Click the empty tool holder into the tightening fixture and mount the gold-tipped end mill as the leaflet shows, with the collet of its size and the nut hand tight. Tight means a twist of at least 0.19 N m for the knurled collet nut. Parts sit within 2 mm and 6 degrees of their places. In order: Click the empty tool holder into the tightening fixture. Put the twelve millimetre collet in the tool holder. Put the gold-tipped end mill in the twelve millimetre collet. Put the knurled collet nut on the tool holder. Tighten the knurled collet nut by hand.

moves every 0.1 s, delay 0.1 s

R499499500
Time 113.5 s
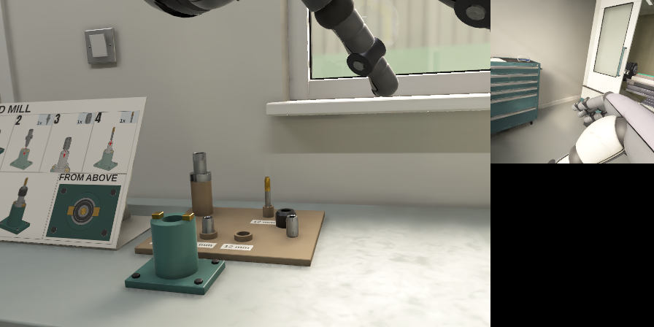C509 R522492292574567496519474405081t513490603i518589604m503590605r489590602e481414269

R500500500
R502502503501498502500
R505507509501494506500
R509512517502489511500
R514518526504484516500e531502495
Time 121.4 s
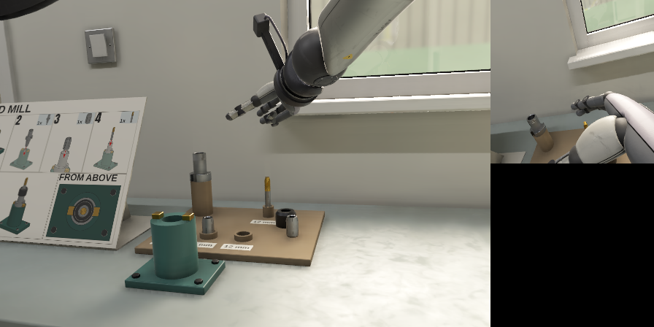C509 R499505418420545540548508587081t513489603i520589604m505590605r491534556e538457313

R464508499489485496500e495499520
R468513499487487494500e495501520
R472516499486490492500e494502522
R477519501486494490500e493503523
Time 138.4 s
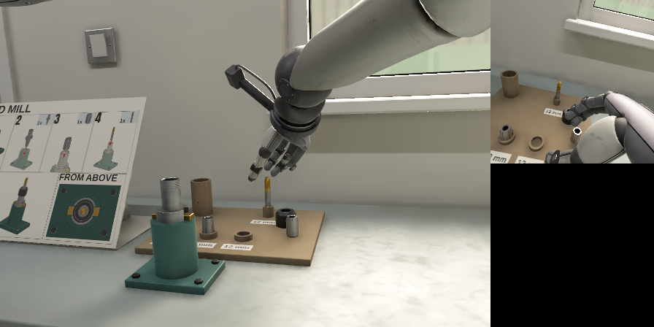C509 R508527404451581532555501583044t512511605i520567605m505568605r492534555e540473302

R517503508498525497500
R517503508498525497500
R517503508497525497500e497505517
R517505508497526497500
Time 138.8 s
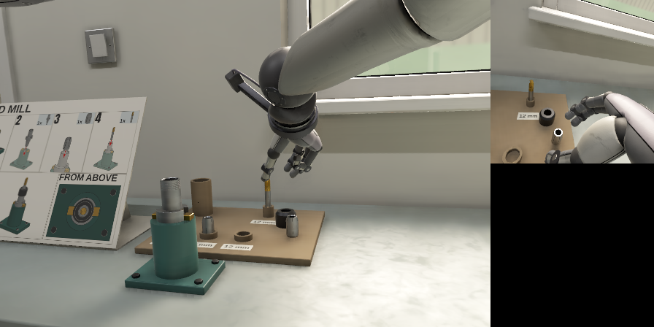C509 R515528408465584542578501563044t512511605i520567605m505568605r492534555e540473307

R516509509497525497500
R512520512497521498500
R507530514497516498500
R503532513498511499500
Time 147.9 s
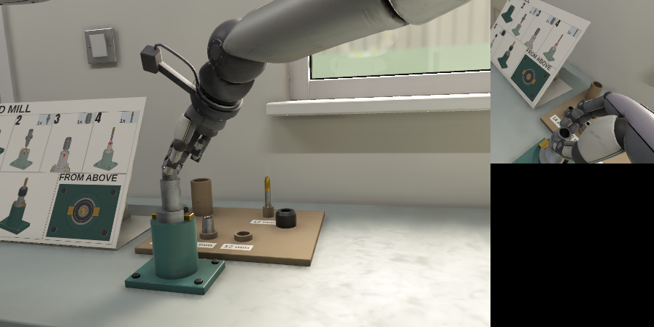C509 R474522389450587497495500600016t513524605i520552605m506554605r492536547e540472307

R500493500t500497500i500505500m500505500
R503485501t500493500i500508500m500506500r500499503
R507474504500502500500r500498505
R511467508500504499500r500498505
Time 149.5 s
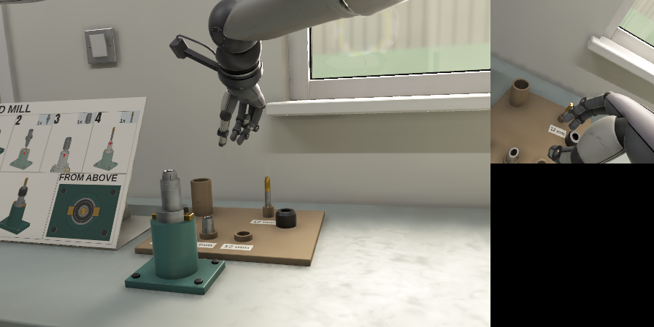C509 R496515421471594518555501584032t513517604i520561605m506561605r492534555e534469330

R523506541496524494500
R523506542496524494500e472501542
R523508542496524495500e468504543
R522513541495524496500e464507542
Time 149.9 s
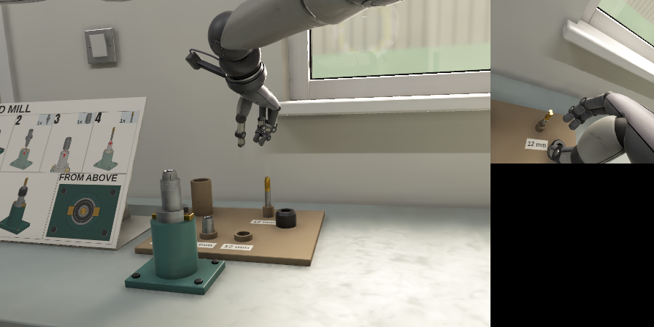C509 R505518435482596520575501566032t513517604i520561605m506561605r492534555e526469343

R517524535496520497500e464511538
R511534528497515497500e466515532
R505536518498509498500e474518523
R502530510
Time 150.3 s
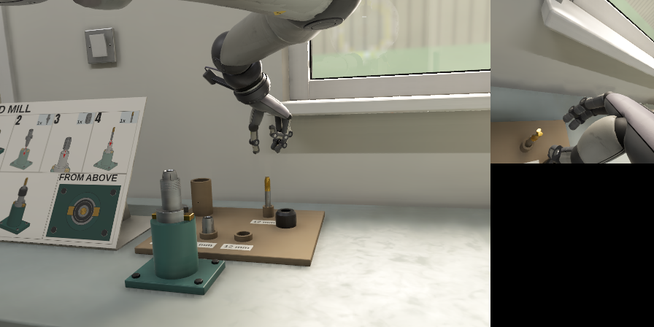C509 R510524445488598518587501550032t513517604i520561605m506561605r492534555e518471353

R500519504500502499500
hold
hold
hold
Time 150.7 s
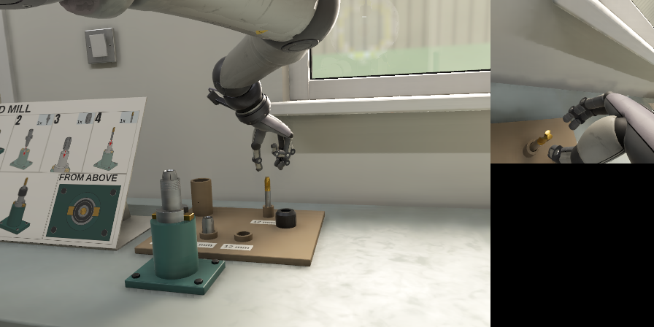C509 R511532448490598518589501546032t513517604i520561605m506561605r492534555e513475356

hold
R498506501
R497514502
R496525504
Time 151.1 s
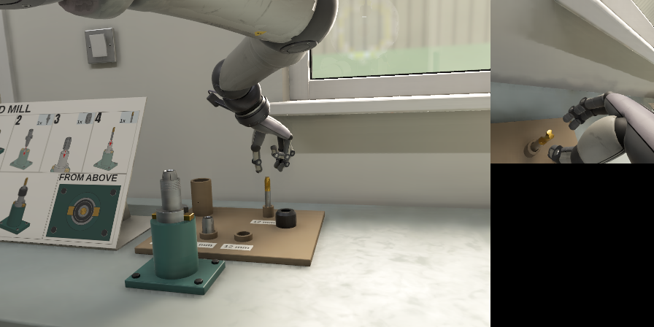C509 R511534448490598518589500546032t513517604i520561605m506561605r492534555e513476357

R496531505
R496530505
R497525503
R497515502
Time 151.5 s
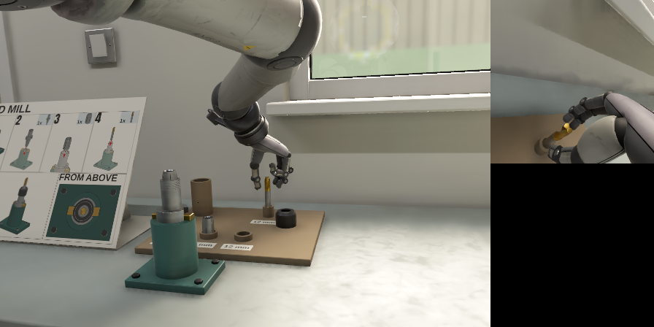C509 R510543450490598518589500546032t513517604i520561605m506561605r492534555e509480359

hold
hold
R499500499
hold
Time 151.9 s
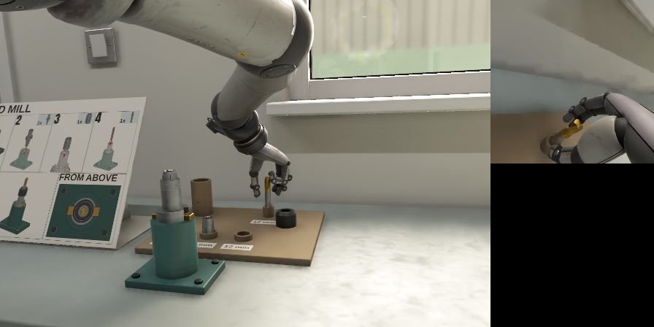C509 R510546450490598518589500546032t513517604i520561605m506561605r492534555e508481359

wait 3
R499498499
hold
hold
R500497499t500505500i500496500m500495500
R501497499
Rt499505500i500496500m500495500
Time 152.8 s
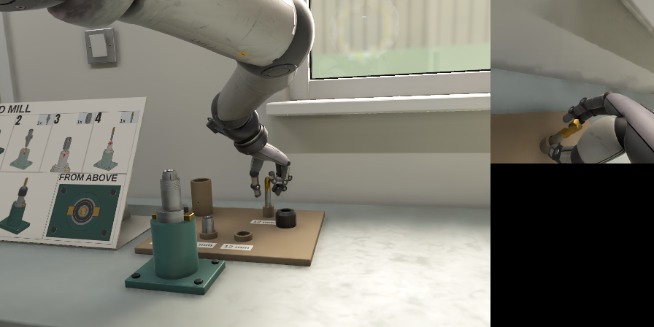C509 R510545450490598518589500546025t513520604i520559605m506558605r492534555e508481359

Rt499504500i500496500m500495500
Rt500504500i500496500m500495500
Rt500504500i500496500m500495500
Rt500504500i500496500m500495500
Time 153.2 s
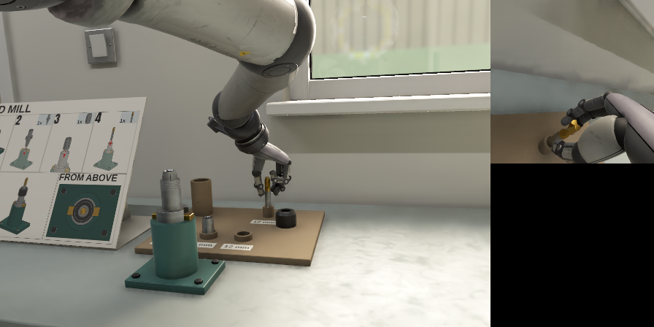C509 R510545450490598518589500546015t513525605i520554605m506552605r492534555e508481359

Rt500504500i500496500m500495500
Rt500505500i500496500m500495500
Rt500505500i500496500m500495500
Rt500503500i500496500m500495500
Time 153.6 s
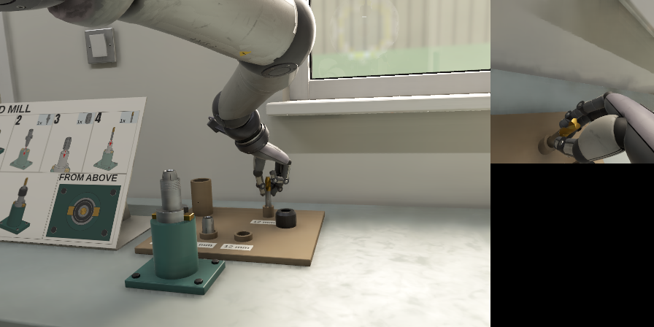C509 R510545450490598518589500546007t513529605i520550605m506546606r492534555e508481359

Rt500503499i499499500m499499499
Rt501508497i499498499m499498498r500500499
R499498500t501510496i499497498m499497497r500500497
R499492500
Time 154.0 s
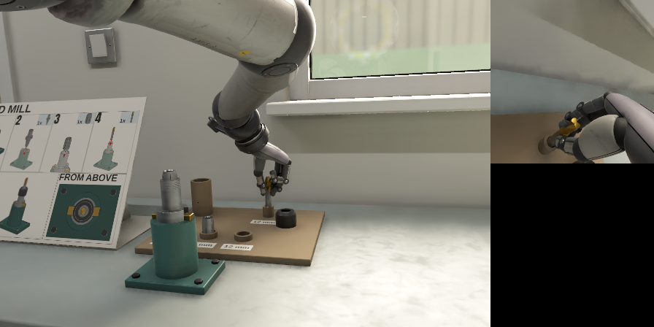C509 R510545450490598518589500546004t513531604i520550605m505545605r492534554e508481359

R499484499t500508498i499494499m500496499
R498469498t500507498i499494498r500500498e508488497
R497457497500499500500r500500498e512484493
R495444492500495500500m500498499r500500498
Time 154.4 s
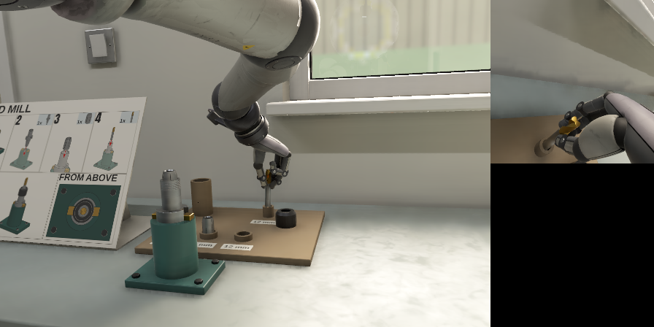C509 R510540450490598518589500546003t513531604i520550605m505544605r492534551e509479359

R492440486500490500500
R487447478500484500500r500501498
R483459471500480500500
R481470467500477500500
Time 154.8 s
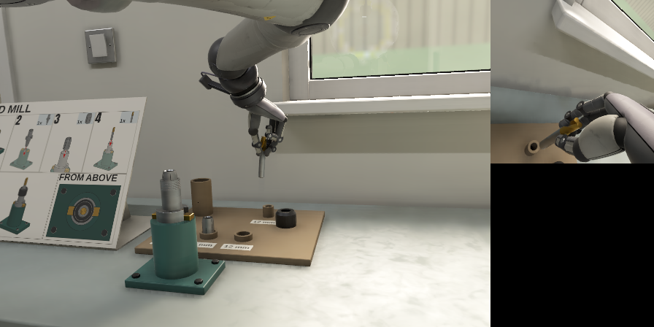C509 R507521445488598517581500558003t513531604i521550605m505544605r492534549e519470352

R479477466500476500500r500501499
R479480465500475500500
R479483465500475500500e524497469
R479483465500475500500r500501499e521500471
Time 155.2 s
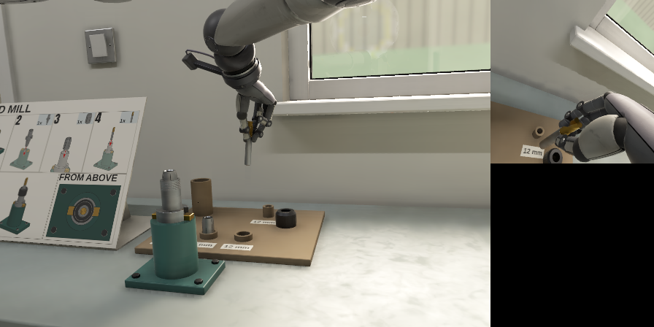C509 R501515435484598514566500576003t513531604i521550605m505544605r492535548e525467344

R479483465500475500500
R479483465500476500500
R479483466500476500500
R479483466500475500500
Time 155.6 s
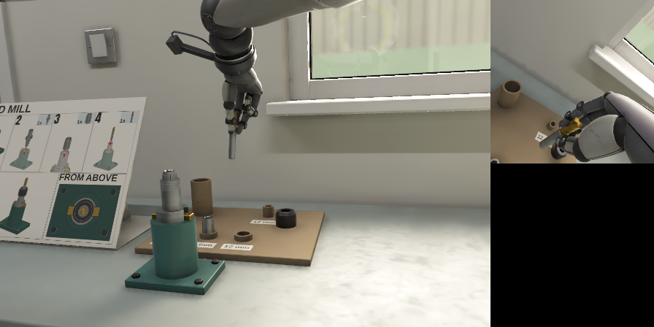C509 R494509423481598509540500592003t513531604i521550605m505544605r492536547e533466333

R478483466499475500500
R479483466499475500500
R479482466500475500500
R479483466500475500500
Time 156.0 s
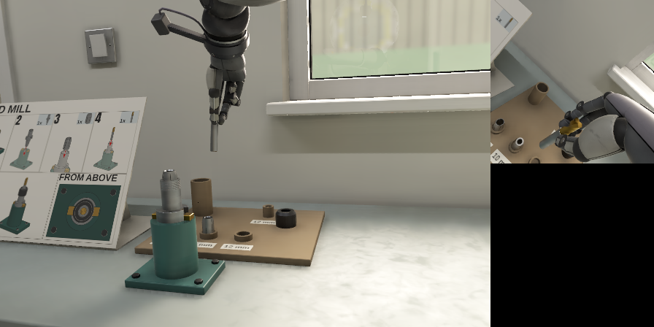C509 R487504412480598503514500599003t512531604i521550605m505544605r492536547e536465325

R479483466500476501500
R478483466500476501500
R478484466500476500500
R478489466500477500500i498493498m500499500
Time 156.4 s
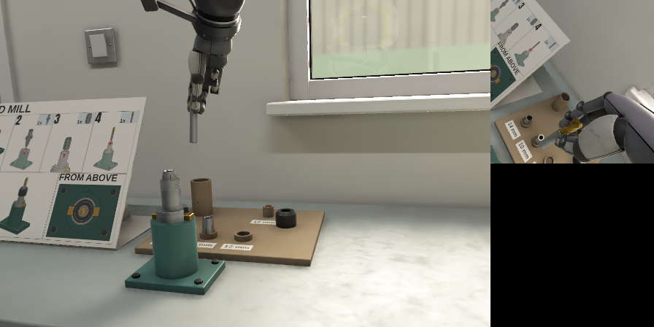C509 R481500403479598498490500600003t512531604i521550605m505544605r492536547e537465321

R480496467499480500500
R483503472499486500500
R487508480
R491508488500496500500
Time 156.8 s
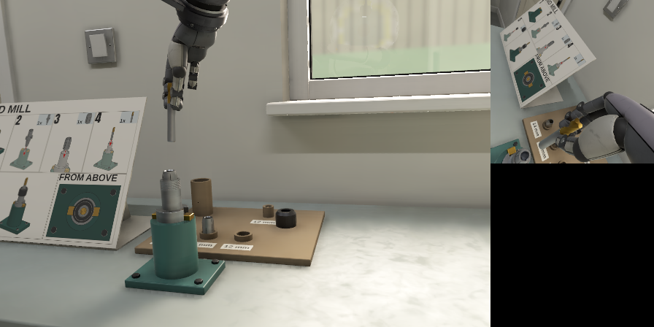C509 R475499392480598494470500595003t512531604i520550605m505543605r492536547e539465316

R495505494
hold
hold
hold
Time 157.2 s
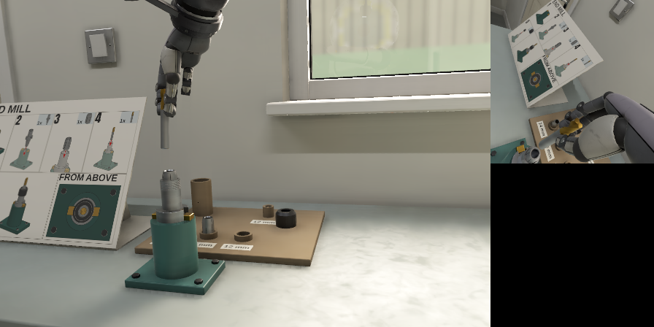C509 R474501391480598493468500595003t512531604i520550605m505543605r492536547e539465315

hold
hold
R499500500
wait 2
R499501500
R499502499501500499500
R499504498502500499500
R499506497504500498500
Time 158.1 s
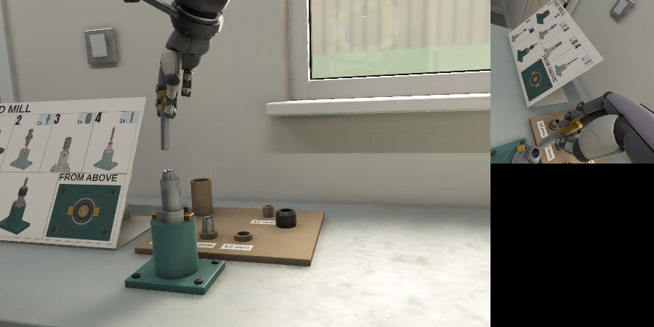C509 R474501391480598494468500595003t512531604i520550605m505543605r492536547e539466315

R499509496505500497500
R499511496506500497500
R499512496505500497500
R499511497504500498500
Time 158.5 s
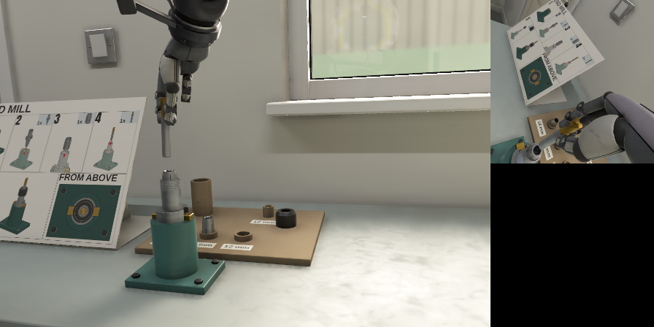C509 R474504390483599499468496595003t512531604i520550605m505543605r492536547e539467313

R498510498
R499509499
R499508499
R499507500
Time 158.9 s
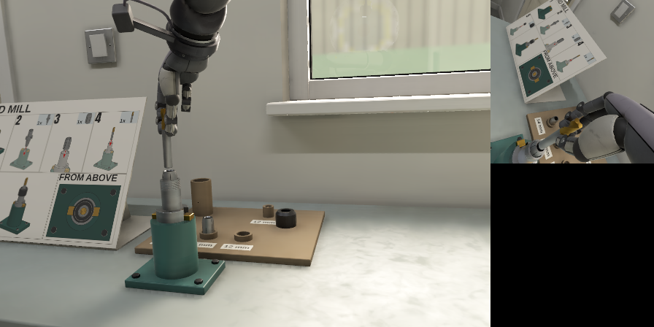C509 R474507389485599501468494595003t512531604i520550605m505543605r492536547e540467312

R499506500
R499505500
hold
hold
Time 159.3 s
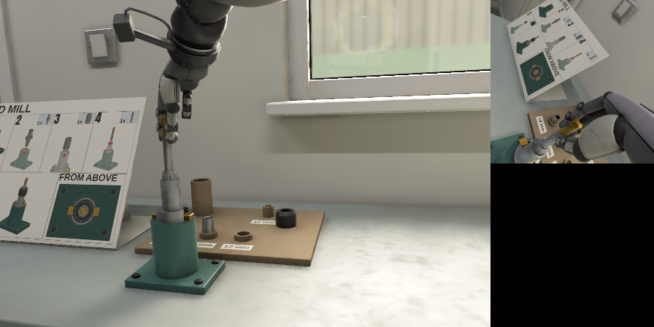C509 R474510389485599501468494595003t512531604i520550605m505543605r492536547e540468312

hold
hold
R499504499
R498509499
R498514499
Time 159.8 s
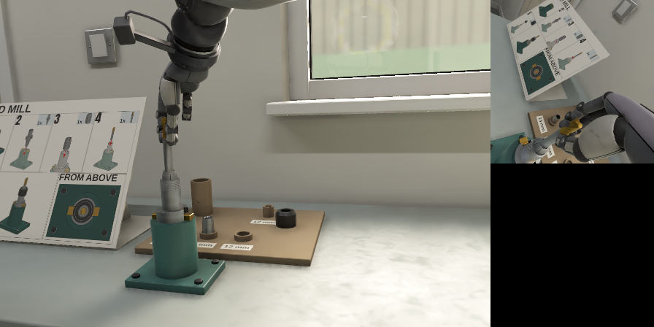C509 R474511389485599502468494595003t512531604i520550605m505543605r492536547e540468312

R498516499
R499516499
R499514500
R499510500
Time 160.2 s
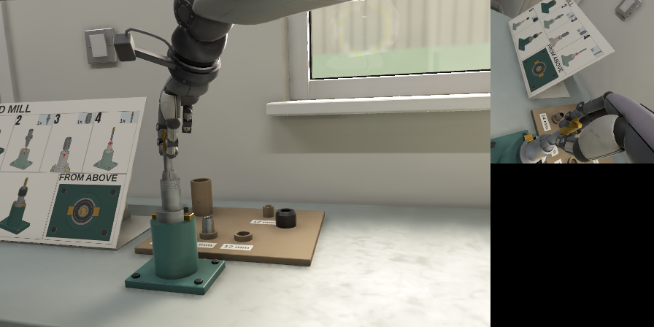C509 R474516389485599502468494595003t512531604i520550605m505543605r492536547e540469312

hold
hold
hold
hold
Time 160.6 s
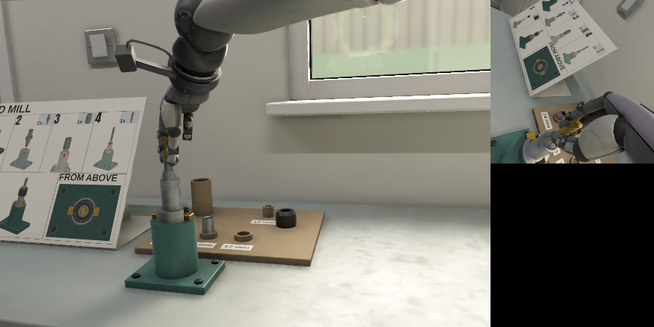C509 R474517389485599502468493595003t512531604i520549605m505543605r492536547e540470312

R499502500500501499500t500503499i499496499m501500500e501504500
R499501500500502499500t500499500i500499500m500500501
R499501500500501500500t500499500i500502500m500502500
R499500500500500500500t500498500i500503500m500503500
R499494500499499500500t500497500i500504500m500505500
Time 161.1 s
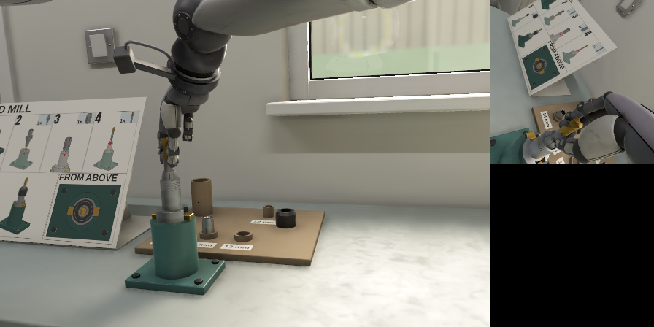C509 R474518389485599502469493595006t512529604i520551606m505544605r492536547e540471312

R500486500498499499500t500492500i500507500m500513500r500499502
R502474501496501499500t500484500i500515500m500520500r500499504
R505467503494503499500t501481500i500518500m500522500r500499504
R510473507494508501500i500512500r500499505
